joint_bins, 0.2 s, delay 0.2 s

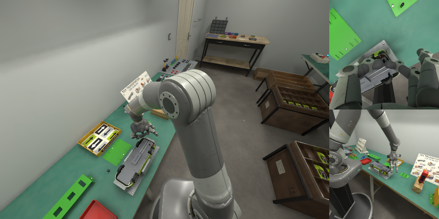R joints -38 26 8 111 -20 50 97, 425 349 121, 2 -1 -100, 50 -87 2, 2, tips 0 -14 158, 30 96 176, 0 11 160, -30 95 176. Torso joints 740. Base. Camera 20 163 812, 70 5 -71, 8 -100 0

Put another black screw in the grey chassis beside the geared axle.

127 127 128 131 128 126 128 0 128 128 128 128 128 128 128 128 128 128 128 128 128 128 128 128
